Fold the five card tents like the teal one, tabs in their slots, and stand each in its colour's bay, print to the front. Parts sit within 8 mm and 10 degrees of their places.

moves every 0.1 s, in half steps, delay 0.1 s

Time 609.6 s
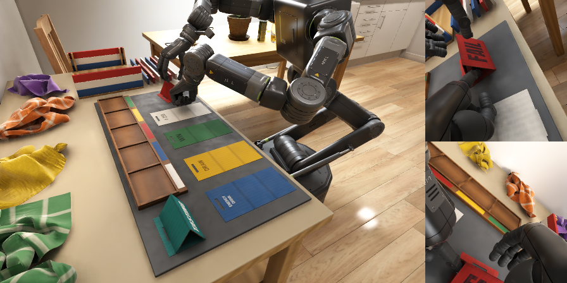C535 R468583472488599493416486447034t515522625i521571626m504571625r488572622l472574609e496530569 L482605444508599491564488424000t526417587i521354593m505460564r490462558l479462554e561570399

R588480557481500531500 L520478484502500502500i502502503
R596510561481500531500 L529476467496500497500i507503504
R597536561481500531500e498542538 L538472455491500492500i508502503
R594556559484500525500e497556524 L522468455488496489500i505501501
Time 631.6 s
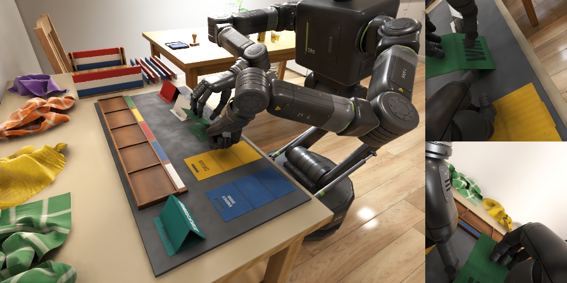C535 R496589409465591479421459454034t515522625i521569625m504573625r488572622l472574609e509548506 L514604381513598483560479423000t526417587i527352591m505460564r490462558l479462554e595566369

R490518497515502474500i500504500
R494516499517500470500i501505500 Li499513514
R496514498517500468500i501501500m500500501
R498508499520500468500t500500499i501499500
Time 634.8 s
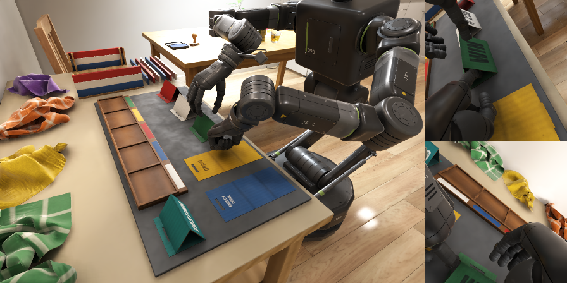C535 R498585409492600496414491450034t514522625i521571625m504572626r488572622l472574609e510542503 L514605382508599490561487422000t526417587i524354593m505460564r490462558l479462554e598568369

L501500503i500505507
Li503505507
R499500502 Li506505507
R505496504499500502500 L502502501498500499500i508507508
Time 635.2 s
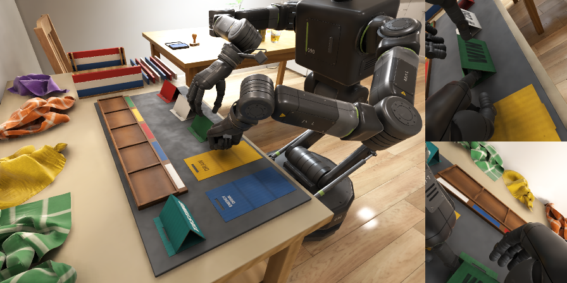C535 R498585409492600496414491450034t514522625i521571625m504572626r488572622l472574609e510542503 L514604382507599490561487422000t526417587i526356596m505460564r490462558l479462554e598568369

R527480518492500512500 L504498500502500501500i508508508
R557464534487500523500e489482523 L508492497504500502500i508502501
R581472548483500530500e490486524 L517486488i505496494
R595494557483500532500e497500512 L523480476i498495493
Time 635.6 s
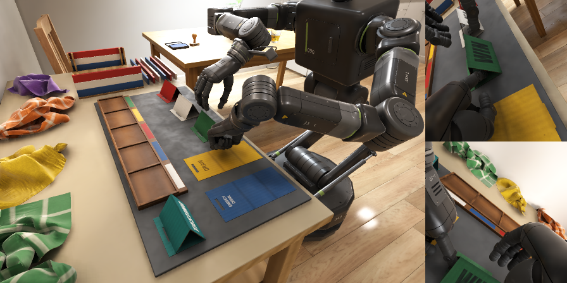C535 R506580414480597489416477451034t514522625i521571625m504572626r488572622l472574609e508540507 L515603381506599492561490422000t526417587i534358598m505460564r490462558l479462554e599568368

R600522560483500532500e501520498 L533470460494500495500i494497496
R598544559483500530500e509534482 L532468453489498490500i494501501
R590564553487500523500e514546471 L500468458486492489500i496501503
R583572545491500514500e520552468 L459472469487482489500
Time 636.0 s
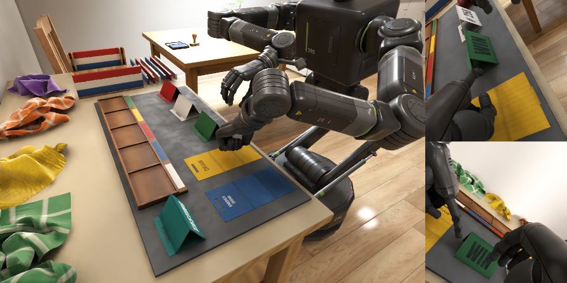C535 R526589426461589477423454455034t514522625i521571625m504572626r488572622l472574609e509545505 L518597372512598486563481425000t526417587i527355596m505460564r490462558l479462554e601564365

R572578530497492505500e518552473 L430478484491472491500
R561570512499484502500e517542479 L420480495493466492500
R555562502500480500500t501500499e514534485 L423486512494462495500
R545548499500482500500 L433492528495462497500
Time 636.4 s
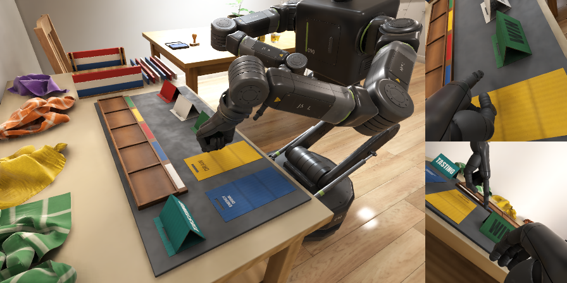C535 R536601428461588473428453450034t514522625i521571625m504572626r488572622l472574609e512554500 L506595370520597485575475439000t526417587i527356597m505460564r490462558l479462554e586558372

R529530501 L441498540497460501500
L445500545497462501500
R502500501 L455502538499468502500
L468500529499478502500
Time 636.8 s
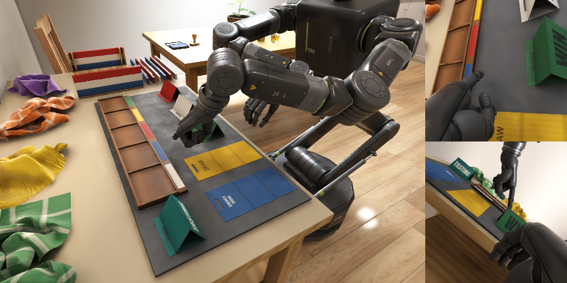C535 R540605427462588471430453446034t515522624i521571625m504572626r488572622l472574609e513556499 L495595378524597489588474460000t526417587i527356597m505460564r490462558l479462554e579557378

L484500515499488502500
hold
hold
L502496501500500500500
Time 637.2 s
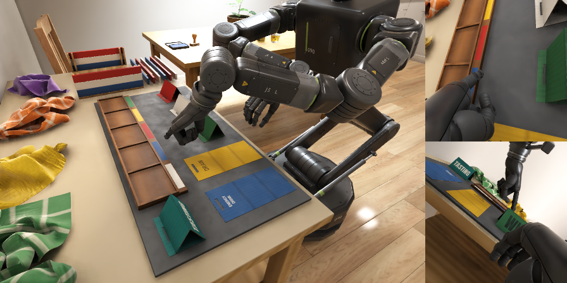C535 R540605427462588472430453446034t515522624i521571625m504572626r488572622l472574609e513556499 L493595379524597490590474465000t526417587i527356597m505460564r490462558l479462554e578557379

hold
hold
B500504502
B500516506
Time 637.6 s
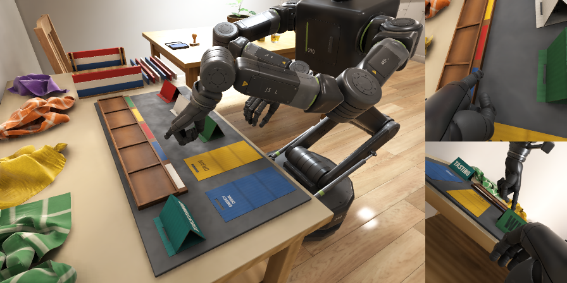C535 R540605427463588471430453446034t515522624i521571625m504572626r488572622l472574609e513556499 L493595378524597490590474465000t526417587i527356597m505460564r490462558l479462554e578557378

L504498502 B499532511
B499545515
B499548516
B499543515
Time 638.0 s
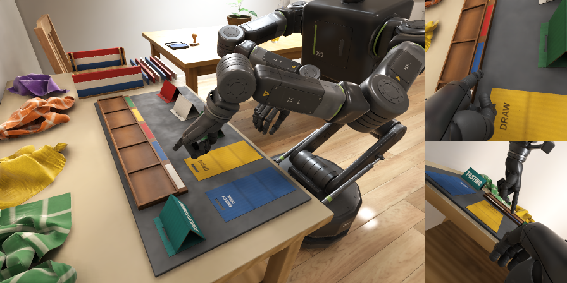C535 R552605407464588470432453443034t515522624i521571625m504572626r488572622l472574609e521556481 L507595357524597492592474469000t526417587i527356597m505460564r490462558l479462554e590557363

B499529510
hold
L495494513
hold
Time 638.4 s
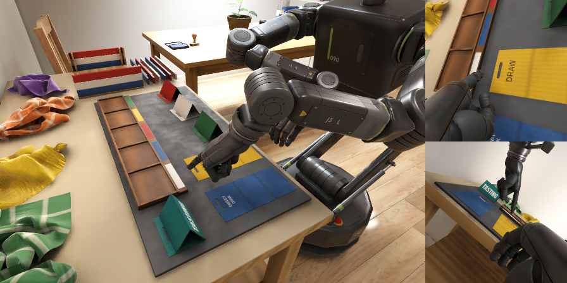C535 R555605402464588469433453443034t515522624i521571625m504572626r488572622l472574609e524556473 L511595352524597492592474470000t526417587i527356597m505460564r490462558l479462554e595557356

R502498501500498500500
R506498494
hold
hold
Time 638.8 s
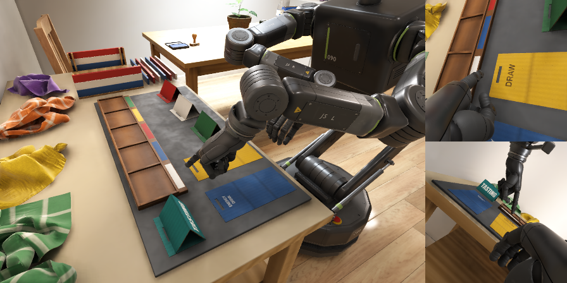C535 R555605402464588469434453442034t515522624i521571625m504572626r488572622l472574609e524556473 L511595351524597492592474470000t526417587i527356597m505460564r490462558l479462554e595557356

hold
R499520502 L492514507
R497544501 L484530507
R494568499500502500500e508536502 L486538508
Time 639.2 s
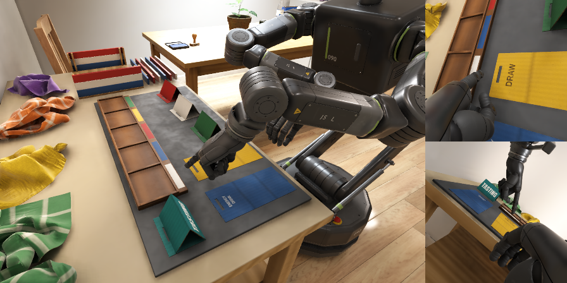C535 R554610402464588469433453442034t515522624i521571625m504572626r488572622l472574609e524558473 L509599352524597492592474470000t526417587i527356597m505460564r490462558l479462554e594558357

R489572496e508534502 L493528508
R490564494 L502514508
R490550494e504536514 L511504509i500499499
R490528497e502532517 L522502514i501497495
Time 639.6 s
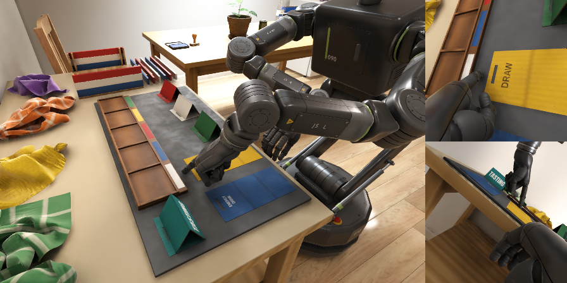C535 R552623401464588470433453442034t515522624i521571625m504572626r488572622l472574609e526565474 L509602353524597492592475470000t526417587i526354595m505460564r490462558l479462554e594560358

R493512501e499526518 L532500520i503496493
R497502501 L539498524i504496493
L540498522i505496493
L537498523i504496493
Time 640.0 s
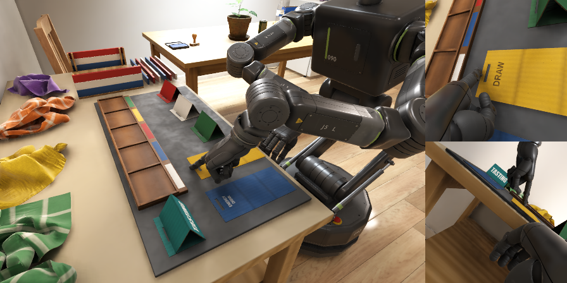C535 R551624400464588470433453443034t515522624i521571625m504572626r488572622l472574609e526568476 L516602357524597491592475470000t526417587i530352591m505460564r490462558l479462554e601563353

L538496523i501497496
L537496523i498501501
L536496522i497503505
L538498521i497506508
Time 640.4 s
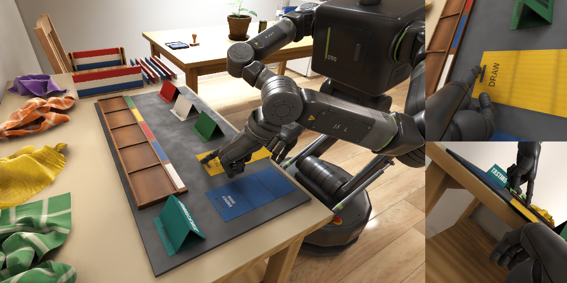C535 R551624400464588470433453443034t515522624i521571625m504572626r488572622l472574609e526568476 L523602361524597491592475470000t526417587i528352591m505460564r490462558l479462554e607566350

L533494518501502498500i498507508
L517484503501514498500i498507509
L501474487501526498500i499510510
L501472478500530500500i499509509
